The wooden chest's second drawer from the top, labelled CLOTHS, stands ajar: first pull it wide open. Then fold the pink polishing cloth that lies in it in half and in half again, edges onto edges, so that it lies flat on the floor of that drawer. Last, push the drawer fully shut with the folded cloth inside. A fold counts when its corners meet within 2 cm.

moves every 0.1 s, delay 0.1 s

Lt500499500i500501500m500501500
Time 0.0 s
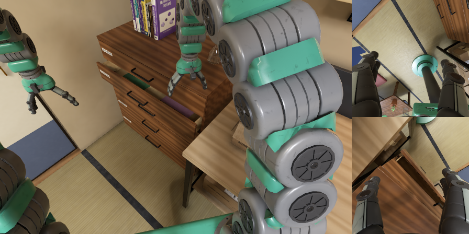C550 R506634395500600500402500479126t500425646i512574647m488574647e513530342 L378634372500600500598500521126t500575645i512426647m488426647e397532321

L503504504501499498500t500494500i500506500m500506500
L508509512502497496500t500488500i500512500m500512500
L514515520504494494500t500488500i500512500m500512500
L518520528505492492500t500490500i500511500m500511500
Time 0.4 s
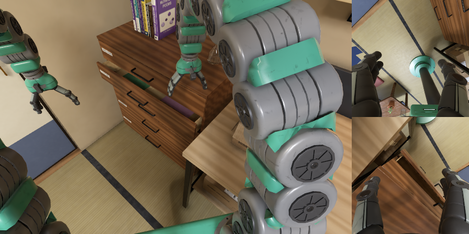C550 R506634395500600500402500479126t500425646i512574647m488574647e513530342 L381637376504600502597496523115t500567646i512435647m488435647e396533323

L520522532506491490500t500493500i500511500m500511500
L521524534507490489500t500495500i500511500m500511500
L522525534508490489500t500495500i500511500m500511500
L523524533507490489500t500494500i500511500m500511500
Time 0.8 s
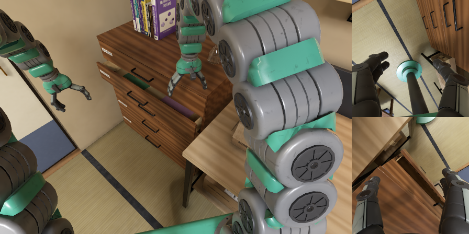C550 R506633395500600500402500479126t500425646i512574647m488574647e513530342 L390647389517598511591480535092t500558646i512448647m488448647e393542330

L522523533507490490500t500493500i500511500m500511500
L522524534508490489500t500492500i500511500m500511500
L522526533508490489500t500491500i500512500m500512500
L522525533507490489500t500491500i500505500m500505500
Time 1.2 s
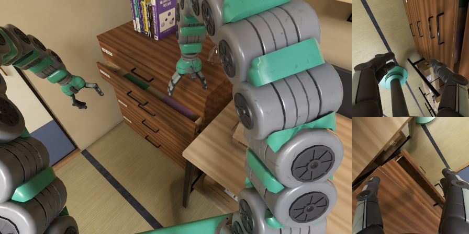C550 R506633395500600500402500479126t500425646i512574647m488574647e513530341 L399657403530593523581463545072t500549646i512461647m488461647e390553336

L523524533507490489500t500491500i500505500m500505500
L523525533507490490500t500491500i500504500m500504500
L523525533508489490500t500490500
L523524534508490490500t500493499i500507499m500507499
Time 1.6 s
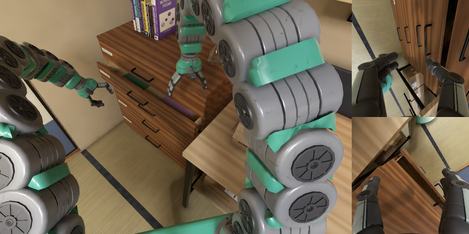C550 R506633395500600500402500479126t500425646i512574647m488574647e513530341 L409667418539585536568448551055t500539646i512467647m488467647e390566343

L522524533508490489500t500498500i500501500m500501500
L521524532507490490500t500495499i500503499m500503499
L518520527506491492500t500499500i500498500m500498500
L513515520505493494500
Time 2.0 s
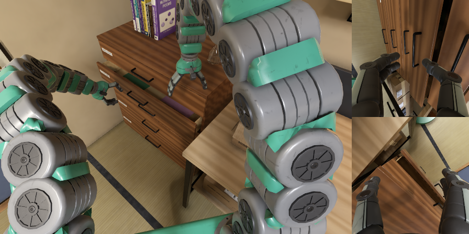C550 R506633395500600500402500479126t500425646i512574647m488574647e513530341 L418677431545575549552434554045t500533645i512471646m488471646e394582348

L508508512504496496500
L504503505
hold
hold
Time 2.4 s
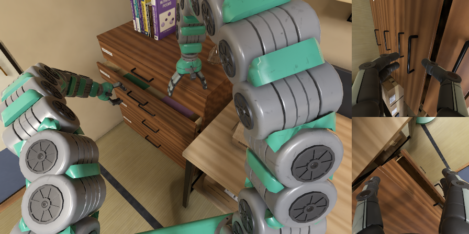C550 R506633395500600500402500479126t500425646i512574647m488574647e513530342 L421680436546571554546429554046t500532646i512469646m488469646e398590350

L502501500t500499500
L508506501t500495500i500505500m500505500
L514512502
L520518503500501500500t500495500
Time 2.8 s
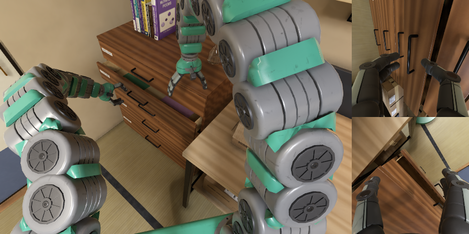C550 R506633395500600500402500479126t500425646i512574647m488574647e513530342 L423681436546571554546429554042t500530646i512471646m488471646e399590351

L522521505t500495500i500505500m500505500
L519519506t500495500i500505500m500505500
L514515506t500495500
L511512508500500500500t500495500i500505500m500505500
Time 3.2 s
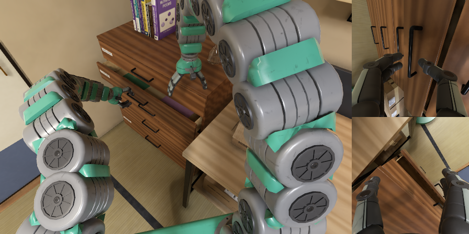C550 R506633395500600500402500479126t500425646i512574647m488574647e513530342 L431689438547571553546429553031t500524646i512477646m488477646e406597354

L509511509t500495500i500504500m500504500
L508511509t500495500i500504500m500504500
L507510508t500495500i500505500m500505500
L504506505t500495500
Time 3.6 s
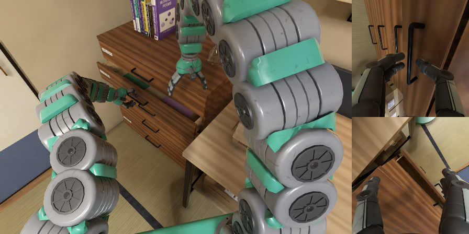C550 R506633395500600500402500479126t500425646i512574647m488574647e513530342 L435694442547571553546429553020t500518645i512481646m488481646e411602358

Lt500495500i500505500m500505500
L500500500t500495500i500505500m500505500
Lt500495500i500505500m500505500
Lt500495500i500505500m500505500
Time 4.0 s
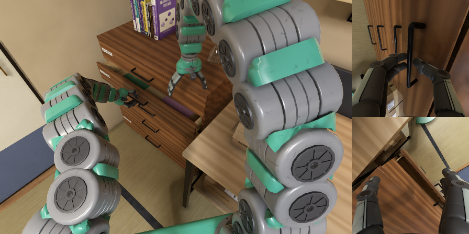C550 R506633395500600500402500479126t500425646i512574647m488574647e513530342 L436695442547571553546429553009t500512645i512487646m488487646e413604359

Lt500495500i500505500m500505500
Lt500497500i500502500m500502500
Lt500490495i500507497m500507497
Lt500481489i500515493m500515493
Lt500474483i500521489m500521489
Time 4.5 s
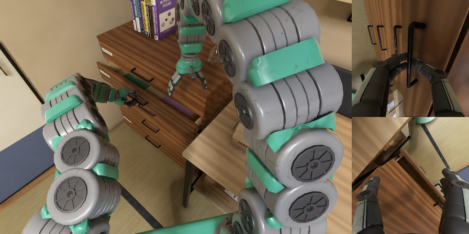C550 R506633395500600500402500479126t500425646i512574647m488574647e513530342 L436695442547571553546429553002t500509646i512489647m488489647e413604359

hold
Lt500477486i500520490m500520490
L496498496
R500500500 L488497487i500517491
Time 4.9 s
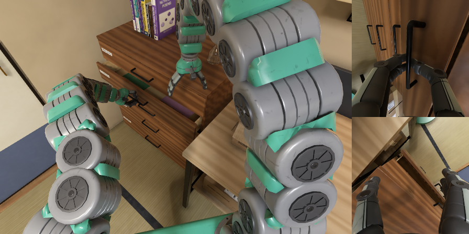C550 R506633395500600500402500479126t500425646i512574647m488574647e513530341 L437696443547571553546429553000t500504643i512494645m488494645e414604359

L479497477m500517491
L469497466
L462497458t500477486i500517491m500517491
L459497455e453489462
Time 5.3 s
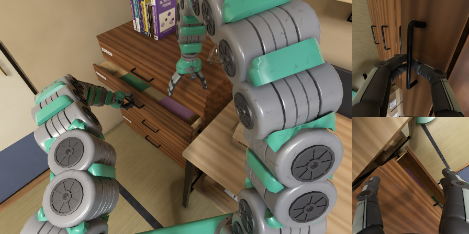C550 R506634395500600500402500479126t500425646i512574647m488574647e513530342 L430696436546571553546429553000t500504643i512495645m488495645e406602354

L459496455
L459497455
L458497455
L461496458
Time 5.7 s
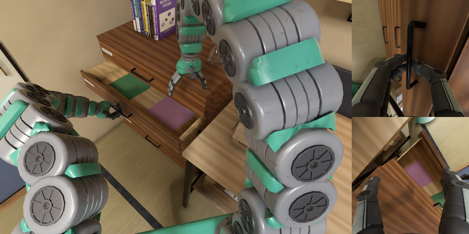C550 R506634395500600500402500479126t500425646i512574647m488574647e513530342 L415696418546570554546429553000t500504644i512495645m488495645e389599339

L464496461
L468496466e462491474
L474496474e468490482
L479497479e474490487
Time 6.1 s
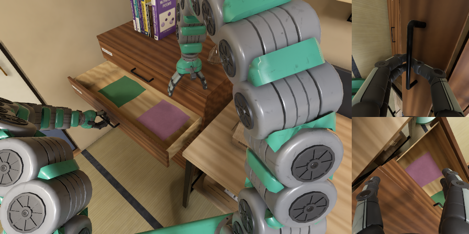C550 R506634395500600500402500479126t500425646i512574647m488574647e513530342 L403696404547570553546429553000t500504644i512495645m488495645e373597326

R500500500 L482496483e480491489
L486496487e486493492
hold
hold
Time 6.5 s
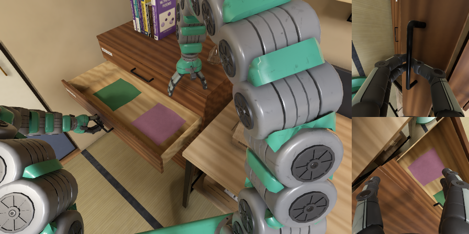C550 R506634395500600500402500479126t500425646i512574647m488574647e513530342 L397696397547571553546429553000t500503644i512495645m488495645e366595323

hold
R497500498500498500500t500504500i500496500m500496500 L497498498t500484491i500512494m500512494
R493501497500495500500t500509500i500491500m500491500 L498499499t500496498i500503499m500503499
R489503496500492500500t500512500i500489500m500489500 Lt500501500i500499500m500499500
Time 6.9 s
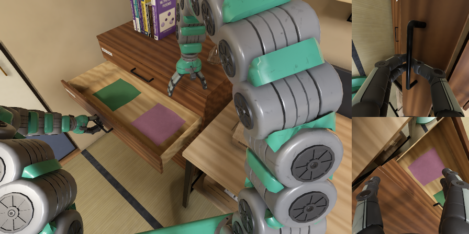C550 R505634395500600500402500478126t500426646i512573647m488573647e513530341 L397696397547571553546429553000t500503644i512495645m488495645e366595323

R487504495500490500500t500510500i500489500m500489500 L497497498t500501500i500498500m500498500
R485504494500489500500t500508500i500489500m500489500 L493490493t500501500i500498500m500498500
R484504494500489500500t500506500i500489500m500489500 L489482488t500501499i500498499m500498499
R484504494500488500500t500506500i500489500m500489500 L489473486t500506499i500496499m500496499
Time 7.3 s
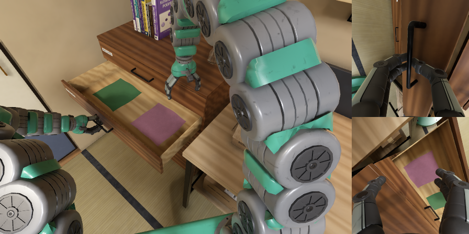C550 R500635393500600500406500466103t500439646i512559647m488559647e510531340 L396695396547571553547429553001t500508645i512490647m488490647e365594322

R484504494500488500500t500506499i500489499m500489499 L495466488t500513499i500491498m500491498
R484505494500488500500t500507500i500489500m500489500 L507460495t500519501i500483500m500483500
R485505494500488500500t500507500i500489500m500489500 L518455501t500520501i500481501m500481501
R486506494500488500500t500508500i500490500m500490500 L526458507499500501500t500516501i500484501m500484501
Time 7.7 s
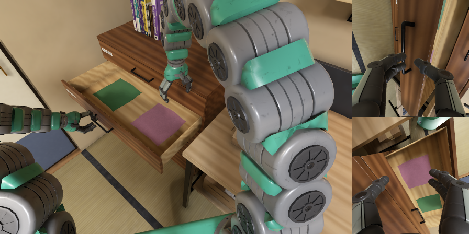C550 R493637390500600500413500450082t500446646i512546647m488546647e506531339 L395681392546571554546429553022t500520645i512481646m488481646e362582315

R486508495500488501500t500509500i500495500m500495500 L530465512497500502500t500511500
R488510496500488501500t500509500i500496500m500496500 L528478513493501506500
R489511497500488500500t500509500 L523489513489501509500
R490513499500489500500t500501500i500496500m500496500 L521496513486501511500e559470540
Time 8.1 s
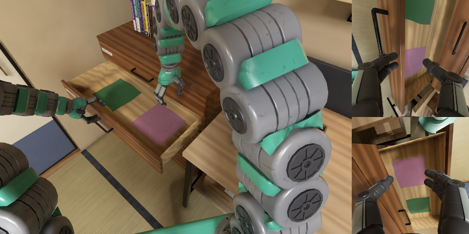C550 R488640388500600500424500435064t500456646i512537647m488537647e503533339 L406667396543575550550434557053t500536645i512466647m488466647e374566321

R490517500500490500500t500509498i500490498m500490498 L522499514486500512500m500499500e562478539
R490524502t500503500i500499500m500499500 L524501516486500513500e565486538
R491530504t500509499i500496500m500496500 L524503516486500513500e564494536
R493533506t500499501i500505501m500505501 L525505516486500513500e562502535
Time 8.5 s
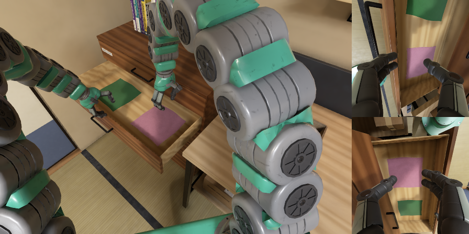C550 R483647388500600500433500426050t500464645i512531646m488531646e499537342 L415666401529590533560456567055t500537645i512465647m488465647e400556337

R496533507t500499500 L524505517486500512500e557508532
R498534509 L524505517486500512500
R500535510 L525507517487501512500
R500534509 L527511518489500510500
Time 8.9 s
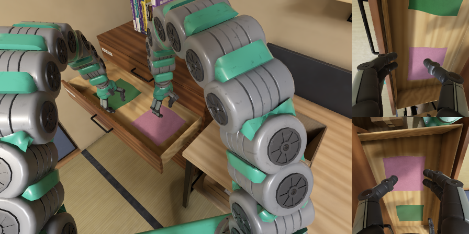C550 R481661391500600500433500426053t500464645i512535647m488535647e496547349 L425668408512599513566483574055t500537645i512465647m488465647e424559351

R500533509 L530513520492500508500
R500531509 L533521523495500504500
R501527507 L535524525
R501520505 L528523520
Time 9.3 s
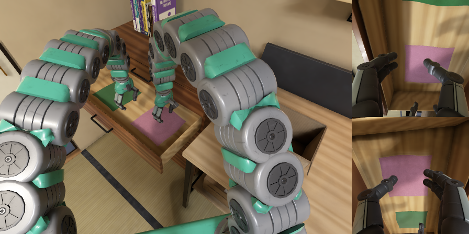C550 R481675395500600500433500426054t500464645i512535647m488535647e495557357 L437674416499600500567501574055t500537645i512465647m488465647e436572362

R500514503 L520517514
R500508502 L511508509
L504504503
hold
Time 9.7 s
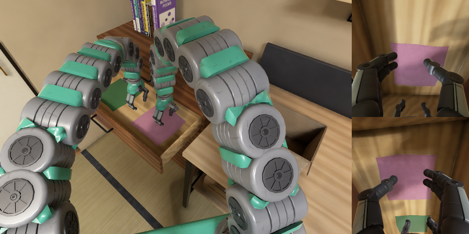C550 R481682397500600500433500426054t500464645i512535647m488535647e494562360 L447681422500600499567501574055t500537645i512465647m488465647e440582367

hold
R501510501 L503510502
R502521503 L507521504
R503533504500499500500 L511533507
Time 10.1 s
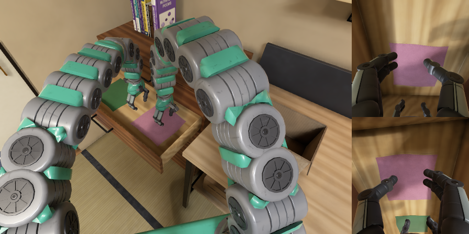C550 R482683397500600500433500426054t500464645i512535647m488535647e494563360 L447683423500600500567500574055t500537645i512465647m488465647e440583368

R504538505 L512537509
R504535504 L512534508
R503528503 L509529505
R502520502 L505521503
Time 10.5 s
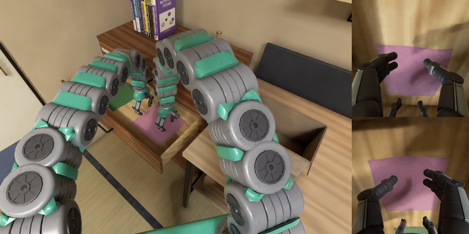C550 R483698399500600500433500425054t500464645i512535647m488535647e494575366 L452697425500600499567501574055t500537645i512465647m488465647e442596372

R501515501 L503516501
R500513500 L501513501e498512500
R500512499 L500512500e497511500
R500508499 L500507500
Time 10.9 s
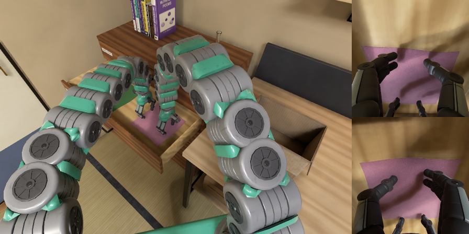C550 R483705400500600500433500425054t500464645i512535647m488535647e494581369 L453705426500600499567500574055t500537645i512465647m488465647e442603373

R500503499 L501503499
R499503494 L498503494
R497503489 L496503489501499499500
R496503487500499499500 L495503486
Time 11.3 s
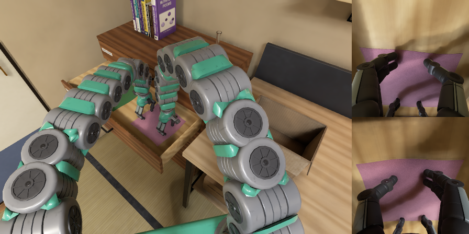C550 R483706399499600500433500426053t500464645i512534646m488535646e494582369 L453706426500600499567501574054t500537645i512466646m488466646e442604373

R496502488 L495503486500499500500i500497501m500498501
R497502492i500503501 L497503491i500496501m500496501
Ri500504501m500503500 Li500495501
Rm500504501 Li500495501m500495501
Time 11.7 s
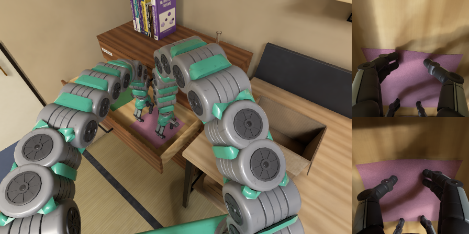C550 R482706394500600500434500425052t500464645i512533646m488533646e492581367 L451706421499600500566500575053t500537645i512467646m488467646e442600371

Ri500505501 Li500495501m500495501
R499502500m500504501 Li500494501m500495501
R499503500501499500500t500503500i500499501m500499501 L498503498t500497500i500500501m500501501
Rt500505500i500496500m500496500 Lt500495500i500504500m500504500
R499503499i500495500m500495500 L498503498m500504500
R499503500t500505500m500495500 Lt500495500i500505500m500504500
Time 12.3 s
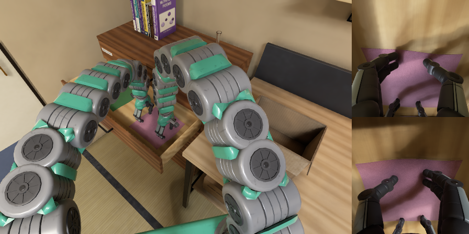C550 R482706394499600500434499425050t500466645i512533646m488533646e492581366 L451706421499600500566501575050t500535645i512467646m488467646e442599371

Rt500505500i500496500m500495500 Lt500495500m500504500
Rt500505500i500496500 Lt500495500
Rt500505500m500495500 Lt500495500i500504500m500504500
Rt500505500i500496500 Lt500495500
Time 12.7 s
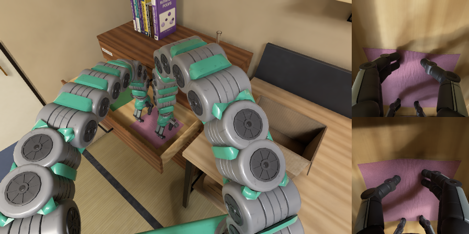C550 R481706394499600500434499425042t500471645i512530646m488530646e492581366 L451706421499600500566501575042t500529645i512470646m488470646e442599370

Rt500505500i500496501m500496500 Lt500495500i500504500m500504500
Rt500505500i500496501m500496500 Lt500495500i500504501m500504501
Rt500505500i500496501m500496501 Lt500495500
Rt500505500m500496500 Lt500495500i500504500m500504500
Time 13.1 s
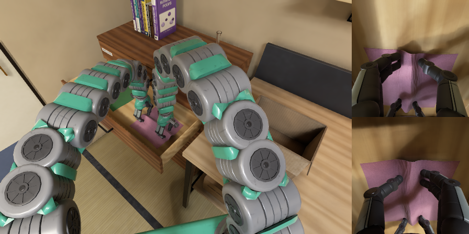C550 R481706394499600500434499425034t500477645i512528646m488527646e492581366 L451706421499600500566501575034t500524645i512473646m488473646e442599370

Rt500505500i500496500m500495500 Lt500495500i500505500m500505500
Rt500505500i500495500m500495500 Lt500495500i500505500
Rt500505500m500495500 Lt500495500m500504500
Rt500505500i500496500m500495500 Lt500495500i500504500m500504500
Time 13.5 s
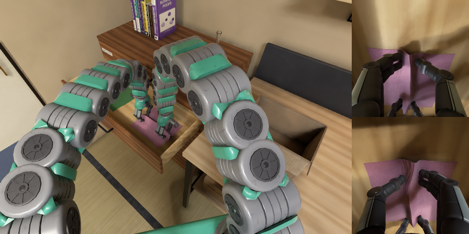C550 R481706394499600500434499425025t500482645i512525646m488524646e492581366 L451706421499600500566501575025t500518645i512476646m488476646e442599370

Rt500505500i500496500m500495500 Lt500496500i500504500
Rt500505500m500495500 Lt500496500i500504500m500504500
Rt500505500i500496500 Lt500496500i500504500
Rt500505500m500496500 Lt500496501i500504501m500503501
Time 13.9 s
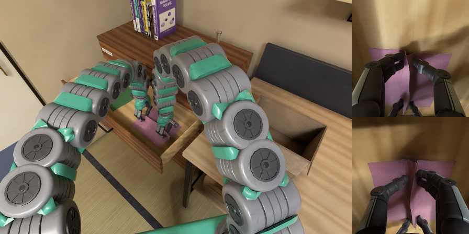C550 R481706394499600500434499425015t500488645i512521646m488520646e492581366 L451706421499600500566501575016t500513645i512479646m488479646e442599370

Rt500505500i500497501m500496500 Lt500496501m500503501
Rt500505500i500497501m500496500 Lt500496501i500504501m500503501
R500502500t500505500i500497501m500496501 Lt500494499i500505500m500504500
R500499500t500505500i500496500m500496500 L499500499t500494499i500505500m500505500
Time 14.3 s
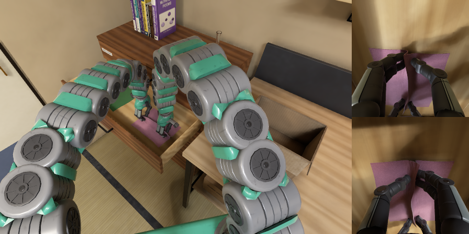C550 R481706394500600500434500425006t500494645i512518646m488517646e492581366 L451706421499600500566500575009t500508646i512483647m488482647e442599370

R500496500i500496500m500496500 L499496499t500494499i500505500m500505500
R500491501i500495500m500495500 L500491499t500496500i500505500m500505500
R500488501m500495500 L500489500i500506500m500505500
R499491501i500495500m500494500 L500492500t500498499i500507499m500506499
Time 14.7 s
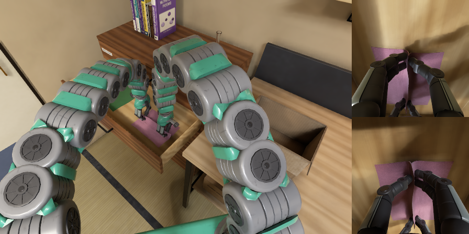C550 R482705394500600500434500425001t500496646i512515647m488514647e492579365 L451704420500600500566500575001t500504646i512486647m488486647e442597370

Ri500494499m500493499 Li500508499m500507499
Ri500493499m500492499 Li500509498m500507499
Ri500493499m500492498 Lm500507499
Ri500493499m500494498 Li500504498m500508499
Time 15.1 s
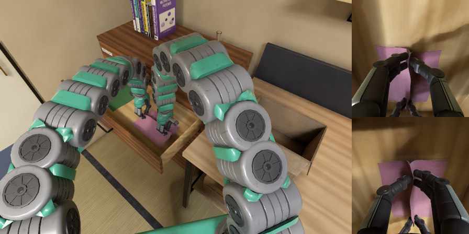C550 R481702394500600500434500425001t500494647i512513648m488512648e492577365 L451702421500600500566500575001t500507647i512489648m488489648e443596370

Ri500492499m500496498
Rt500512494i500491496m500490496 Lm500509498
Rt500523488i500483492m500481492 Lt500488494i500510496m500510495
Rt500532480i500476487m500474487 Lt500478488i500519492m500517491
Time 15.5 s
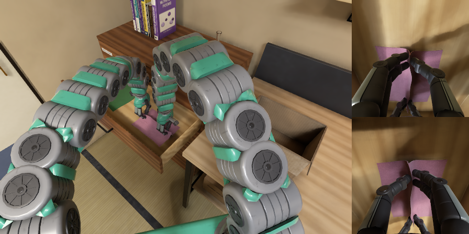C550 R481702394500600500434500425000t500494647i512511648m488511648e492577365 L451702421500600500566500575001t500508647i512489648m488491649e442596370

Rt500532479i500475487m500473486 Lt500469480i500526487m500524486
Lt500469479m500525486
Lt500469480i500526487
hold
R501495501 L501494501
R503487503 L502487503
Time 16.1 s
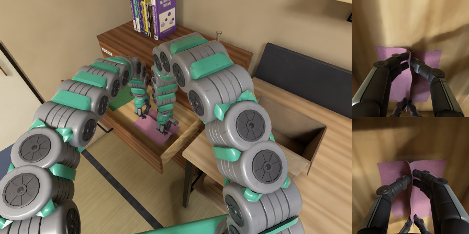C550 R481702394500600500434500425000t500494647i512511648m488511648e492577365 L451702420500600500566500575000t500507647i512490648m488491648e442596370

R503482504e500487494 L503482504501500499500
R503481504501500498500e496487491 L503482504502500498500
R503480505504500496500 L503479506504500496500
R502476506507500493500 L502475508507500493500
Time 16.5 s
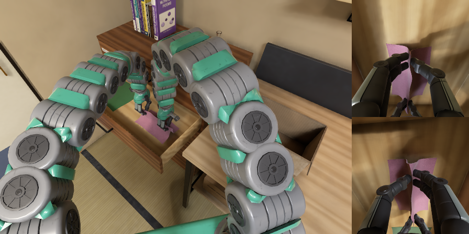C550 R483695396502600502434503425000t500494647i512511648m488511648e492572362 L452695422502600502566497575000t500507647i512490648m488491648e443591369

R503474508510500491500 L503472508510500491500
R505473508511500490500 L505473508511500491500
R506478507509500492500 L506477508509500492500
R505484506507500494500 L505483507507500494500
